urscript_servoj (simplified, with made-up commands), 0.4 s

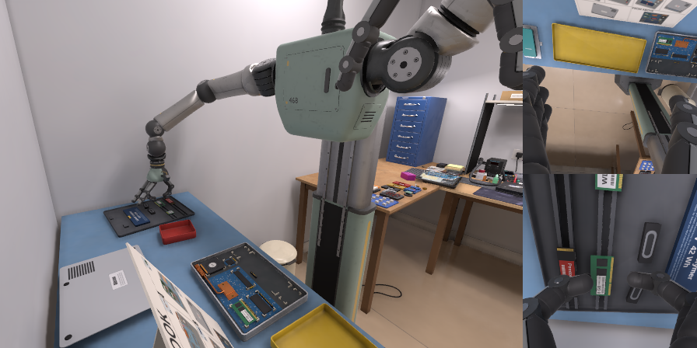R joints 59 81 -94 80 -54 1 78, 385 -610 51, 3 1 -100, 98 20 3, 33, tips 0 -26 129, 23 102 129, 0 25 131, -23 103 129. L joints -5 138 21 117 -74 47 -134, 412 361 514, 0 0 -100, 0 -100 0, 126, tips 0 76 145, 23 -74 147, 0 -74 147, -23 -74 147. Torso joints 853. Base. Camera 690 464 482, -62 -73 -28, -77 64 3
right: servoj([1.0334, 1.4086, -1.6399, 1.3920, -0.9351, 0.0242, 1.3628])
right: rq_move(189)
right: set_thumb([0.000, -0.026, 0.129])
right: set_index([0.023, 0.102, 0.129])
right: set_middle([0.000, 0.025, 0.131])
right: set_ring([-0.023, 0.103, 0.129])
left: servoj([-0.0900, 2.4093, 0.3724, 2.0344, -1.2870, 0.8237, -2.3465])
left: rq_move(0)
left: set_thumb([0.000, 0.076, 0.145])
left: set_index([0.023, -0.074, 0.147])
left: set_middle([0.000, -0.074, 0.147])
left: set_ring([-0.023, -0.074, 0.147])
set_torso([0.853])
set_base([0.000, 0.000, 0.0000])

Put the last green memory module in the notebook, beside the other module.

right: servoj([1.0625, 1.3661, -1.7448, 1.2412, -0.8621, 0.1036, 1.4428])
right: set_index([0.023, 0.102, 0.130])
left: servoj([-0.0874, 2.4098, 0.3716, 2.0344, -1.2888, 0.8253, -2.3485])
set_torso([0.852])
